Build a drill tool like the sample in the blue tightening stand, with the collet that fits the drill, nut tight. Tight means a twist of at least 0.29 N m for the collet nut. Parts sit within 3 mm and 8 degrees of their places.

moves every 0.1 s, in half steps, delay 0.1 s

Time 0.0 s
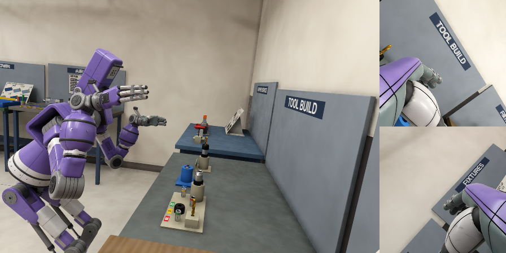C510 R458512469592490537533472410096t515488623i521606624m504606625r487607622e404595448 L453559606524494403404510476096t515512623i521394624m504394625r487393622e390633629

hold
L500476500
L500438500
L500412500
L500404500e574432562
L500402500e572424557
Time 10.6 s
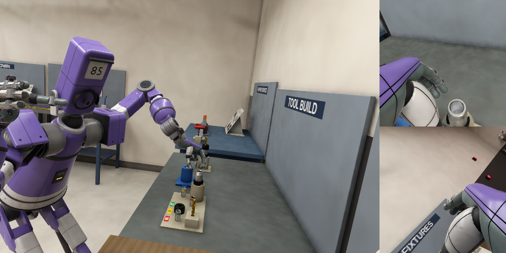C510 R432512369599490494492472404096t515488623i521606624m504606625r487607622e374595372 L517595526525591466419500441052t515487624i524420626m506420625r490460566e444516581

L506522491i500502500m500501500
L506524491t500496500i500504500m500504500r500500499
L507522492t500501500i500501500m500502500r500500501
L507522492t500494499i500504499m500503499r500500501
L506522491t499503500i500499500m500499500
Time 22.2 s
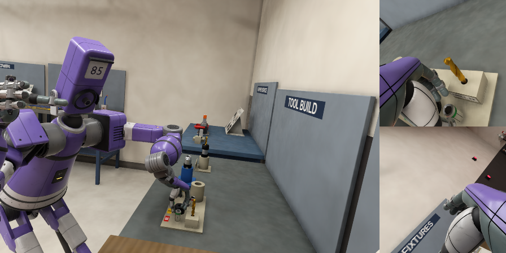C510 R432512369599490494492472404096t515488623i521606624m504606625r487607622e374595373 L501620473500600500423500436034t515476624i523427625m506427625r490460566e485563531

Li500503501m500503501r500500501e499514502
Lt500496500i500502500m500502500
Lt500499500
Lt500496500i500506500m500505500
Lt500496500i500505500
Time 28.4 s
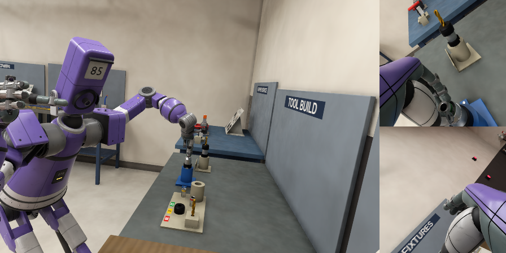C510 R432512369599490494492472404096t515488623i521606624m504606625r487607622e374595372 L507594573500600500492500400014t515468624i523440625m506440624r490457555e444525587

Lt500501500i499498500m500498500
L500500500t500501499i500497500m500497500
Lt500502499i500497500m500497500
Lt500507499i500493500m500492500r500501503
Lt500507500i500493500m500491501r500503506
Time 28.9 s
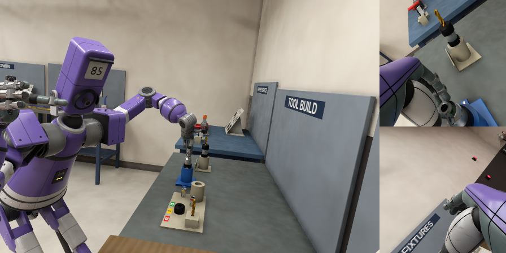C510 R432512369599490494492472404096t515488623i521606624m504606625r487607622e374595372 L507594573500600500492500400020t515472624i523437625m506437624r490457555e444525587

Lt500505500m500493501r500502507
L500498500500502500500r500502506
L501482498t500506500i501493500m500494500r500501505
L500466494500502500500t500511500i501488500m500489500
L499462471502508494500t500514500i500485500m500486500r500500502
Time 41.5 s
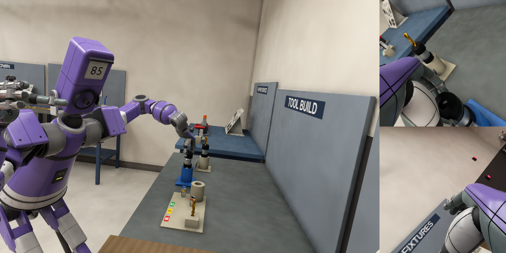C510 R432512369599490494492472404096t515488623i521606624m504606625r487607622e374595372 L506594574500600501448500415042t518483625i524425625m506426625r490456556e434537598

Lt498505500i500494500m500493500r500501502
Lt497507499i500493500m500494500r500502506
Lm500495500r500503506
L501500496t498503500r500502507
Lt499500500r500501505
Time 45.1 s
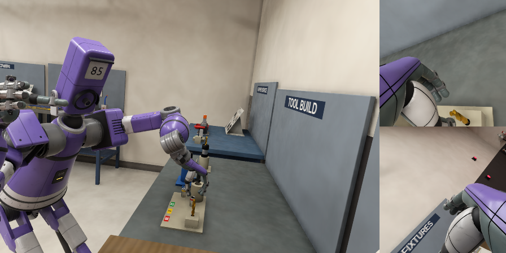C510 R432512369599490494492472404096t515488623i521606624m504606625r487607622e374595372 L515601470500600501410500457034t515478624i523429625m506428625r490460566e482541533

hold
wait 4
L499500502
hold
hold
hold
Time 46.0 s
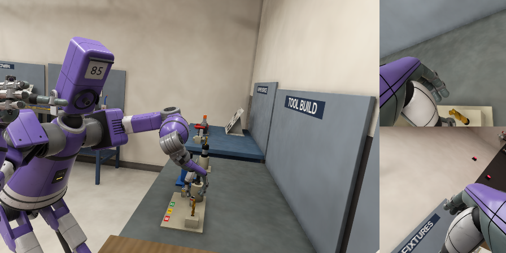C510 R432512369599490494492472404096t515488623i521606624m504606625r487607622e374595373 L515601470501600501410501457034t515478624i523429625m506428625r490460566e482542533

L500526500499500502500t500496500i500503500m500504500
L500550500t500495499i500501500m500502499
L499560502t500498500m500502500e508534497
L500548500t500496500i500504500m500505500
L500530500m500504500
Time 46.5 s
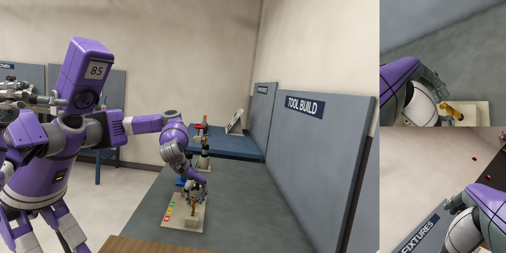C510 R432512369599490494492472404096t515488623i521606624m504606625r487607622e374595372 L515610470500600500410500457028t515474624i523430625m506431625r490460566e483546533

L500510500m500505500
Lt500499500i501500500m500501500
Lt500495499i500502499m500503499r500500499
Lt500496500i500504500m500504500r500500501
Lm500504500r500500501
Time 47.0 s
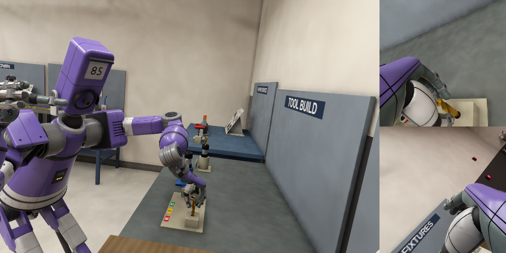C510 R432512369599490494492472404096t515488623i521606624m504606625r487607622e374595372 L515613470500600500410500457018t515469624i524435625m506437625r490460566e484548533

Lt500498501m500504501r500500501
Lt500497500i500504500m500505500
Lt500496500i500504500m500505500
Lt500495500i500504500m500505500
Li500504500m500505500
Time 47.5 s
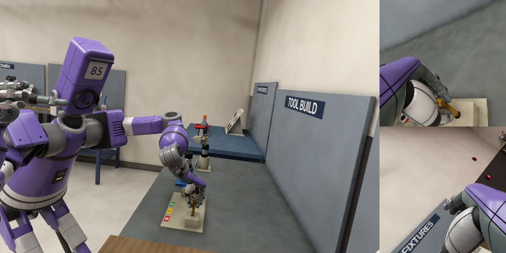C510 R432512369599490494492472404096t515488623i521606624m504606625r487607622e374595372 L515613470500600500410500457007t515465624i524441625m506444625r490460567e484548533

Lt500501500i500505500m500503500
Lt500497499i500501500m500501499r500500499
Lt500491497i499502499m500502498r500500498
Lt501487496i499502498m500503498r500500497
Li499504498r500500497
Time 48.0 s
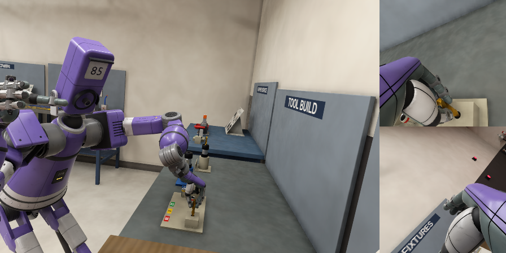C510 R432512369599490494492472404096t515488623i521606624m504606625r487607622e374595372 L515613470500600500410500457004t515463624i524442626m507446625r490460565e484548533

L500496500i499506498m499505498r500500497
L500480500t501492498r500500497
L500460500r500500497
L500446500i498507498m500503499r500500497
L500442504500498500500m500501500r500499497
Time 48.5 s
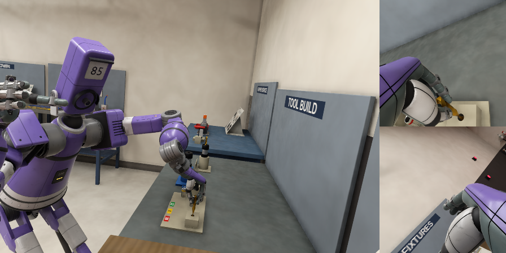C510 R432512369599490494492472404096t515488623i521606624m504606625r487607622e374595372 L515607470500600500410500457001t515461624i524442626m506449624r490460561e483546533

L500444522500492500500r500499497e494482519
L498448542500488500500t500492497e493484534
L495452565500482500500r500499498e490484552
L496450580500478500500
L495452588500474500500e478472565
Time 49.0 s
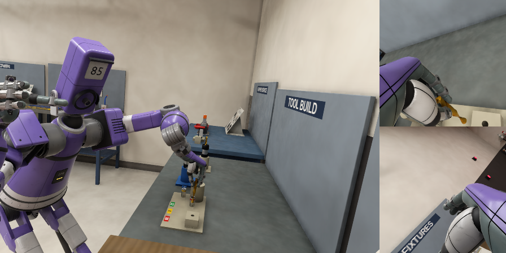C510 R432512369599490494492472404096t515488623i521606624m504606625r487607622e374595372 L514594480500600500415500448001t515461624i524442626m506449625r490458557e481540540

L495456593502472501500e470458563
L493460592502472501500e462448558
L494460595502470501500e455446558
L494462597502468501500e452450554
L494462597502468501500i498508497r500499499e451456552
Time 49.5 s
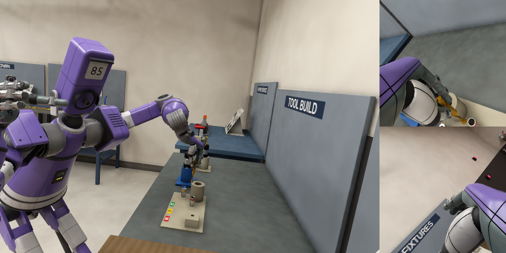C510 R432512369599490494492472404096t515488623i521606624m504606625r487607622e374595372 L512583504500600500430500428001t515461624i524442626m506449625r490458556e473530556

L494466597502468501500e450460549
L494468595502468501500e448462544
L495468597500468500500e445462540
L495468599500468500500e444466538
L495470599502468501500e444466531
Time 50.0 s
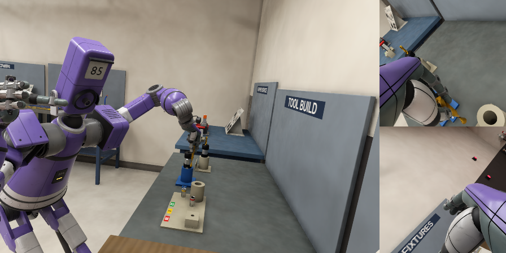C510 R432512369599490494492472404096t515488623i521606624m504606625r487607622e374595372 L510574529500600499453499412001t515461624i523442626m506449625r490457555e459520569

L494472601502468501500e444466523
L495476599502470501500e448472522
L495478599502472501500e451478519
L496480602503474499500e458490524
L495486599503476499500i499508497m501499500e463494522
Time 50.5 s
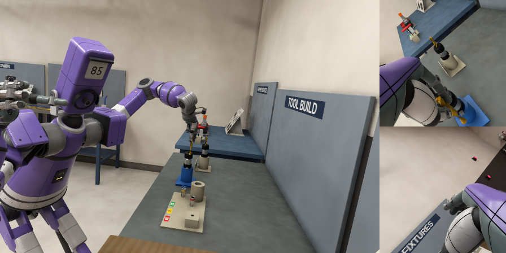C510 R432512369599490494492472404096t515488623i521606624m504606625r487607622e374595373 L508568555500600499478499402001t515461624i523442626m506449625r490457555e445513576

L496496585502480501500e471494514
L496504569502484501500e480498511
L498516542502490501500
L500524522503494499500
L501518507
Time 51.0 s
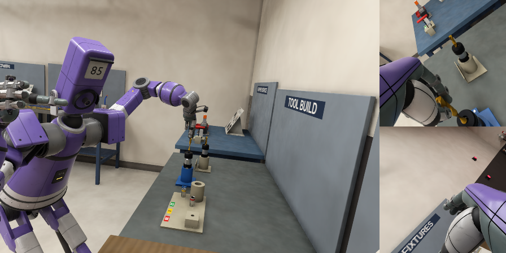C510 R432512369599490494492472404096t515488623i521606624m504606625r487607622e374595372 L507569572499600499492499400001t515461624i524442625m506448625r490457555e438513581

hold
hold
Lt502493498
L500500500
L497504501
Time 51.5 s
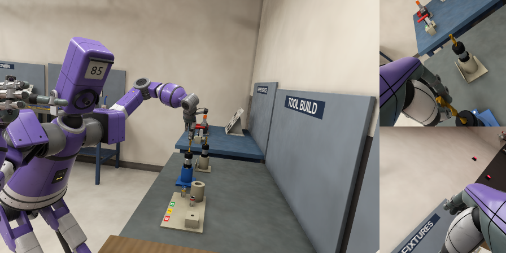C510 R432512369599490494492472404096t515488623i521606624m504606625r487607622e374595373 L507571573500600500493500400001t515461624i524442625m506448625r490457555e439514582

L497508503
L499510504
L499510502
L500510500
L500512500
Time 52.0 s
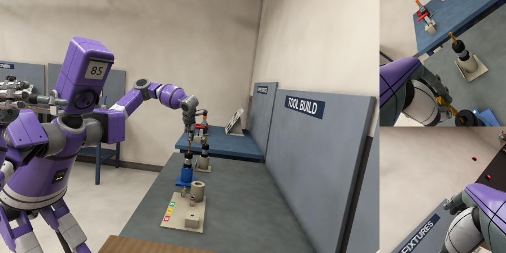C510 R432512369599490494492472404096t515488623i521606624m504606625r487607622e374595373 L507573573500600500493500400001t515461624i524442625m506448624r490457555e439514583

L500512500
L500512500
L500512500
L500512500
L500510500
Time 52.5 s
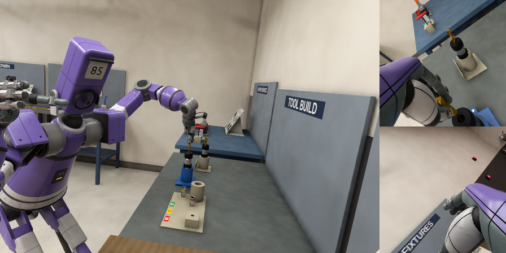C510 R432512369599490494492472404096t515488623i521606624m504606625r487607622e374595372 L507577573500600500493500400001t515461624i524442625m506448624r490457555e440516583

L500510500
L498512499t503492498m500499501
L500512500
L500512500
L500512500
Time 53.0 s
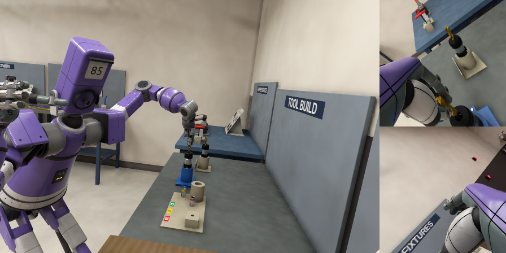C510 R432512369599490494492472404096t515488623i521606624m504606625r487607622e374595372 L507579573500600500493500400001t515461624i524442626m506448625r490457555e440517584

L500514500
L500512500
L500512500
L500512500
L499512502
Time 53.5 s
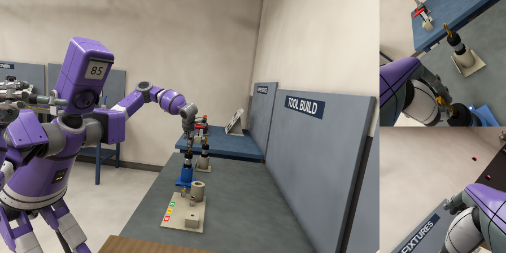C510 R432512369599490494492472404096t515488623i521606624m504606625r487607622e374595373 L507583573500600500493500400001t516461624i524442626m506448625r490457555e441518584

L499512502
L500512500t502495498i498506497r500500501
L502512501
Li498506498
L500500500i498507498r500500501
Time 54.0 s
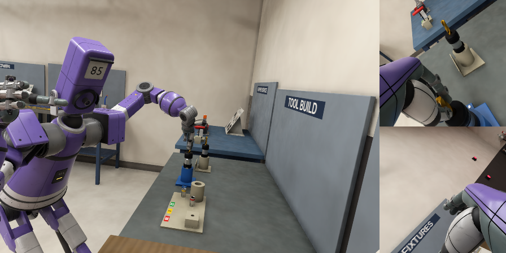C510 R432512369599490494492472404096t515488623i521606624m504606625r487607622e374595372 L507585573500600500493500400002t516462624i524442625m506448625r490457556e442519584

Lt502493498
hold
Lr500500499
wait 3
L501500503t501497499i499504499m500499500
Lt500501500i500499500m500499500
hold
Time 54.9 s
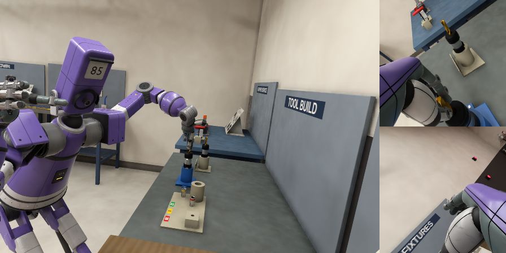C510 R432512369599490494492472404096t515488623i521606624m504606625r487607622e374595373 L507585573500600500493500400002t516462624i524442625m506448625r490457556e442519584

Lt500501500i500498500m500497501
Lt500502500i500498500
Lt500503500i500496500m500495500
Lt500510500i500491500m500487500r500502504
Lt500514500i500487500m500482500r500503506
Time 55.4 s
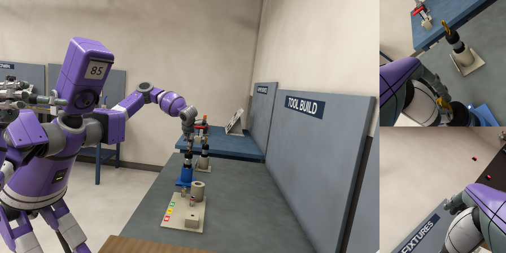C510 R432512369599490494492472404096t515488623i521606624m504606625r487607622e374595372 L507585573500600500493500400008t515466624i524439626m506445625r490457556e442519584

Lt500517500i500484500m500480501r500502508
Lt500515500i500486500m500484500
Li500492500r500500504
hold
hold
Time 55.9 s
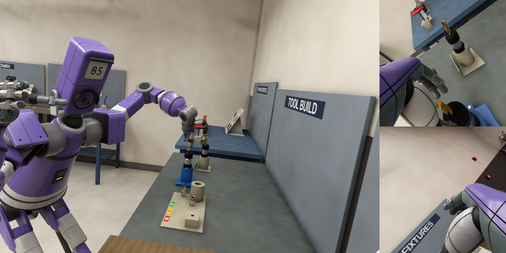C510 R432512369599490494492472404096t515488623i521606624m504606625r487607622e374595373 L507585573500600500493500400051t515486624i524419626m506421625r490460564e442519584

L500504500500464500500r500500501
L500508500500428500500
L501510498500410500500e556486441
L501508498500410500500e552486439
L501504498500408500500e548500450
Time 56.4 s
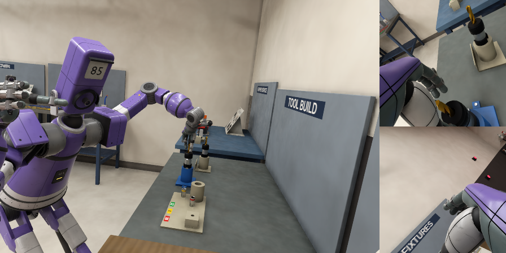C510 R432512369599490494492472404096t515488623i521606624m504606625r487607622e374595372 L507587573500600500533500406053t515488624i524419626m506419625r490460566e449518578

L500502500500410500500
L501502503500408500500
L502500501500410500500
L500500500500410500500
L500500500500410500500
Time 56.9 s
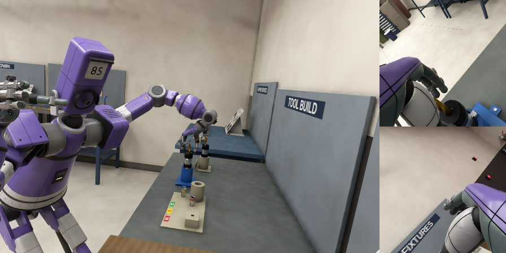C510 R432512369599490494492472404096t515488623i521606624m504606625r487607622e374595372 L507587573500600500592500461053t515488624i524419626m506419625r490460566e460521569

L499500502500408500500
L499502502500408500500
L499500502500410500500
L500500500498410499500
L500500500498408499500
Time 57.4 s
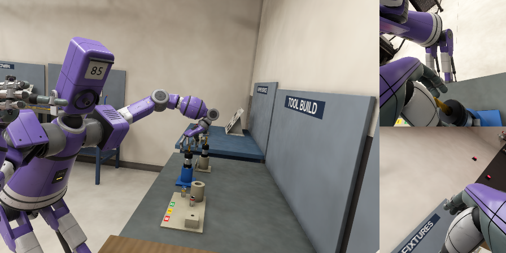C510 R432512369599490494492472404096t515488623i521606624m504606625r487607622e374595372 L507587573500600500591500542053t515488624i524419626m506419625r490460566e461527573

L500502500500410500500
L498506499500408500500
L498514499500408500500
L500522500499410502500
L502526501500410500500t500497500i500503500m500502500
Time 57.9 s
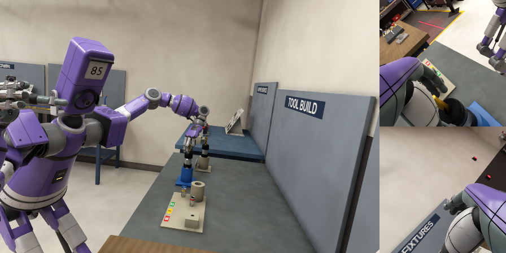C510 R432512369599490494492472404096t515488623i521606624m504606625r487607622e374595372 L507589573500600500530500595053t515488624i524419626m506419625r490460566e449525584

L500524500500410500500t500494500
L500518500500406500500t500498500i500502500
L500510500500406500500t500495500i500505500m500504500
L499504502501414498500t500496500i500506500m500504500
L499500502501446498500m500504500
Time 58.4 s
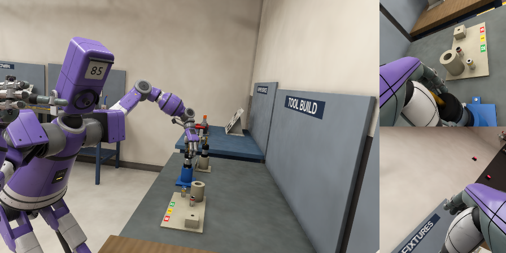C510 R432512369599490494492472404096t515488623i521606624m504606625r487607622e374595372 L507594573499600500450500587047t515484624i524422626m506422625r490460566e434515586

Lt500496500i500504500m500504500
Lm500501500
Lt501487498i499507499m500504499r500500498
Lt501479495i498511498m500508498r500500497
L500500500t502478494i498512497m500509497
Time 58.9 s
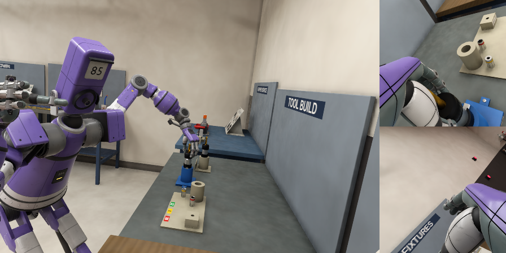C510 R432512369599490494492472404096t515488623i521606624m504606625r487607622e374595372 L507594573500600500431500572038t515480625i524426626m506427625r490460565e430510583

L500500500500508500500t502477494i498515497m500511497r500500497
L501500498500548500500r500500497
L501500498500590500500t501482496i499513497m500508498
L500500500500612500500t500485497i499510498m500505499r500500497
L500500500500616500500
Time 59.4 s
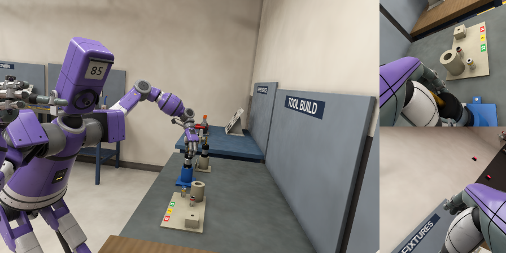C510 R432512369599490494492472404096t515488623i521606624m504606625r487607622e374595372 L507594573500600500467500595037t516479624i524427626m506428625r490460561e435516586

L500500500500616500500i499510498r500499497
L499500502500616500500m500506498
L499500502500616500500
L499500502502616501500t501486497r500499498
L498500499502618501500t501487497i499510498
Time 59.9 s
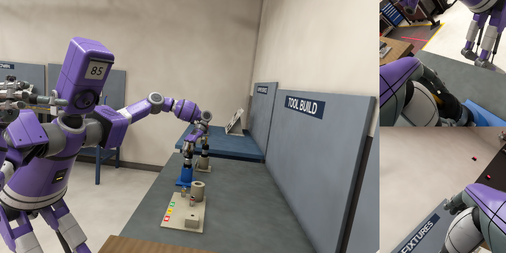C510 R432512369599490494492472404096t515488623i521606624m504606625r487607622e374595372 L507594573500600499565500576037t515479624i524426626m506427625r490459557e454531583

L498500499500616500500m500506499r500499499
L500500500500616500500t502486497r500499500e520474456
L500500500500614500500t502483497i499511498m500506499e506456457
L500500500500618500500t503481496m500507498
L500500500500616500500
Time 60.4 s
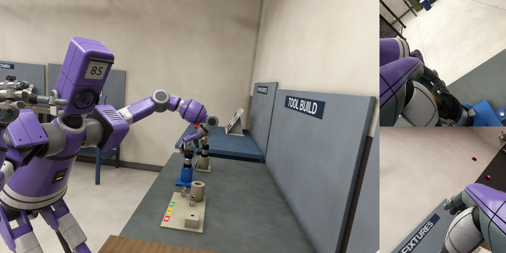C510 R432512369599490494492472404096t515488623i521606624m504606625r487607622e374595372 L507594573500600500598500481037t514480624i524427626m506428625r490457556e463527571

L501500503500616500500t502482496
L501500503501616498500
L501500503501616498500t502484497i499510498m501505499e445472534
L499500502500614500500
L501500503500616500500e430500562
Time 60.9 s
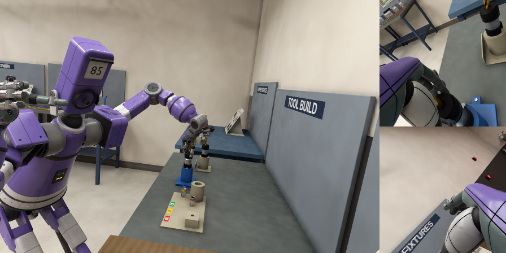C510 R432512369599490494492472404096t515488623i521606624m504606625r487607622e374595373 L507594573500600500533500406037t515480624i524427626m506428625r490457556e453518574

L502500501500614500500t502485497i498509498
L502500501500614500500
L502500501500606500500t501489498i499506499m500503499
L500500500500570500500t500496500i500502500m500501500
Lt500501500i501500500m500499500
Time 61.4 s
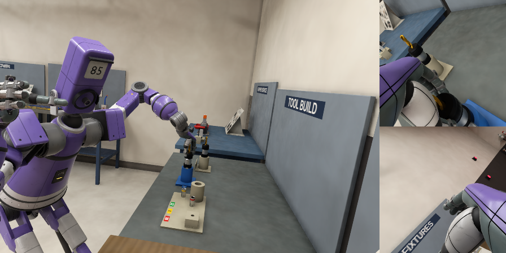C510 R432512369599490494492472404096t515488623i521606624m504606625r487607622e374595373 L507594573500600500439500421038t515481624i524427626m506428625r490457556e433519589

L501500498500504500500i501499500m500499500
Lt499502500i500498500m500498500
L500500500t500502500i500498500m500497500
Lt500504500i500496500m500496500
Lt500503500
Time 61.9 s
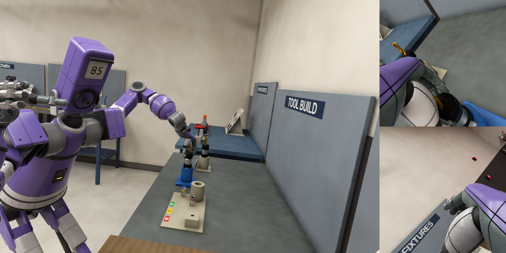C510 R432512369599490494492472404096t515488623i521606624m504606625r487607622e374595373 L507594573500600500435500424044t515483625i524424626m506425625r490457556e430519591

L500500500500492500500t500501500r500502504
L500500500500454500500i499499500r500503506
L502500501500412500500r500503507e572500464
L502500501500388500500i499500500r500501506
L501500498500384500500
